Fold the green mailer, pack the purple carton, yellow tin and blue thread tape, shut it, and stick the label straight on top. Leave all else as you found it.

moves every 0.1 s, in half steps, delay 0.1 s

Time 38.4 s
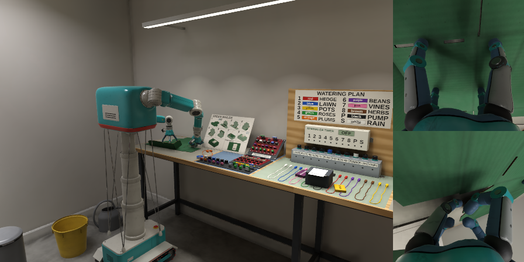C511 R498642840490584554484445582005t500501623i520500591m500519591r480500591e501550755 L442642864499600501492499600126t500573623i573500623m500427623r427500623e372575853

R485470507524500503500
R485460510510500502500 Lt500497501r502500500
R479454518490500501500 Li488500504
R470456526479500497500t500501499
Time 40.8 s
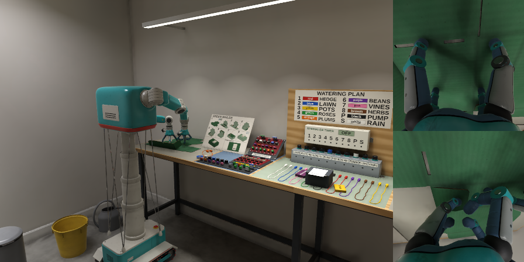C511 R474637857497598521482479596007t500499624i520500591m500519591r480500591e470550784 L442642864499600501493499600126t500573623i573500623m500427623r427500623e372574853

R521474485517500504500e560448475 Lt500496502m500502502
R533468474525500505500 Lr503500501
R544472465529500506500t500501499 Li487500504
R545482461528500508500t500502499
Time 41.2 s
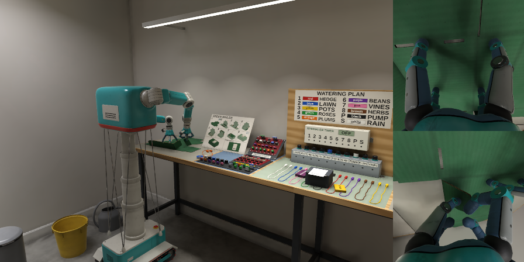C511 R479631853494593536483463591008t500498625i520500591m500519591r480500591e485538777 L442642864499600501492499600126t500573623i573500624m500427624r427500623e372574853

R550494460522500505500t500502499
R556508457517498504500
R548512443507482502500 Lm500503500
R540510424497462497500
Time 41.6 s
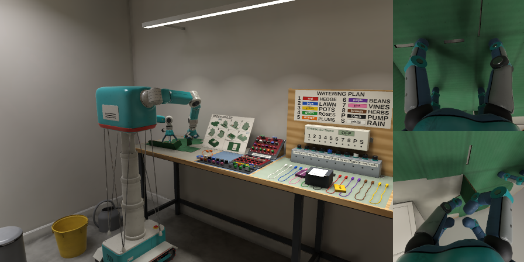C511 R491630844490586550482449584006t500500623i520500591m500519591r480500591e498535764 L442642864499600501493499600126t500573623i573500623m500427624r427500623e372574853

R536506413492448494500
R533504413489444494500
R532504414489444494500
R531506413489444494500
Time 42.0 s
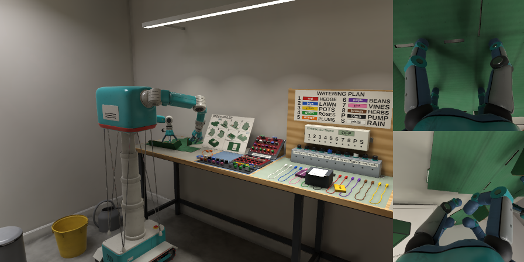C511 R499632825477589538450455574006t500500623i520500591m500519591r480500591e508542746 L442642864499600501493499600126t500573623i573500623m500427623r427500623e372574853

R527504424490450495500
R525504437490458495500e507496478
R514522464495474497500e499508496 Li487500503
R501546492499488498500e489532512
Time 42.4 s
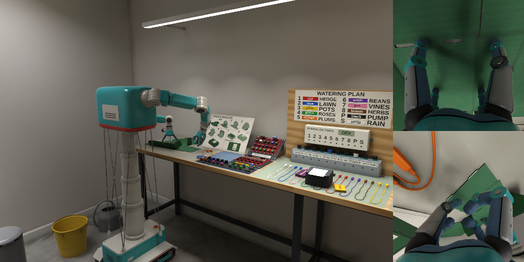C511 R504633809470593523426462555006t500500623i520500591m500519591r480500591e510543737 L442642864499600501493499600126t500573623i573500623m500427623r427500623e372574853

R491552505
R494536508 Li487500504
R489518512 Lm500503502
R477508517
